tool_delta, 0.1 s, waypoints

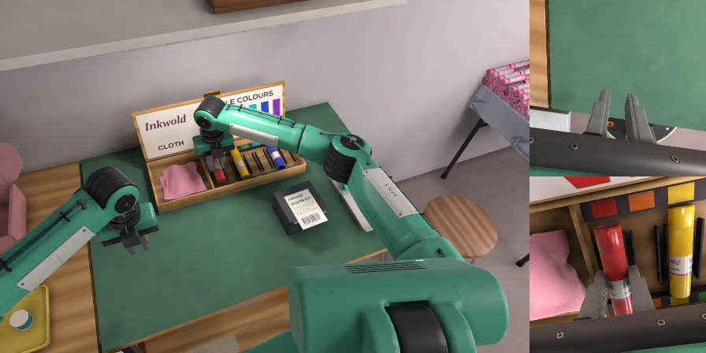R -114 863 729, 1 100 -1, 93 0 36, 25. L -252 751 390, 0 100 -1, 93 0 37, 18. Camera 913, 3 78 62, 100 -4 0

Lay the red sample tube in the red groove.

R503498520500500500475 L500501499502501500500
